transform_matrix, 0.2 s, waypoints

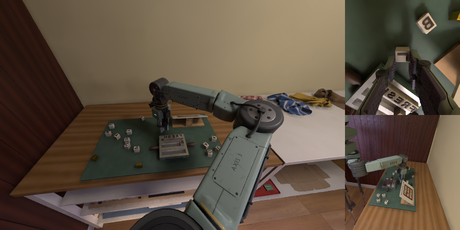R 710 -9 54, 0 0 -100, 68 -74 0, 23. Base. Camera 242 -10 514, 78 -9 -62, -11 -99 0
matrix: 0.736 0.677 0.002 0.710 0.677 -0.736 -0.002 -0.009 0.000 0.003 -1.000 0.054; gripper: 0.023
base: 0.000 0.000 0.000

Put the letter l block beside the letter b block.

matrix: 0.808 0.589 0.002 0.705 0.589 -0.808 -0.002 -0.013 0.000 0.003 -1.000 0.084; gripper: 0.000
